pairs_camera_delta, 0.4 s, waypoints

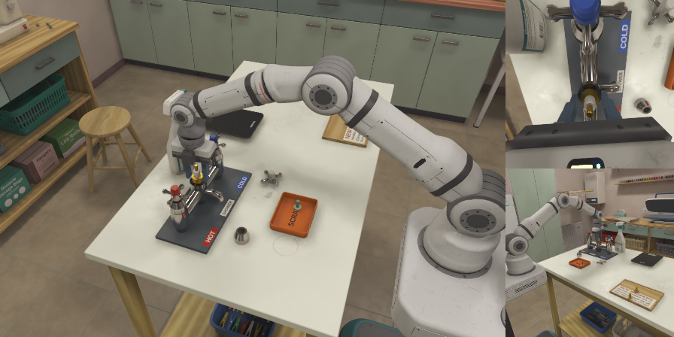R -159 20 1168, 1 75 66, 95 19 -24, 43. Base. Camera 900, -1 -75 -66

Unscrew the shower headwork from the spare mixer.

position x=-1 y=+0 z=+0 rotation rx=+0.4 ry=+39.5 rz=+35.3 | base forward=+0 left=+0 turn_left=+0.0
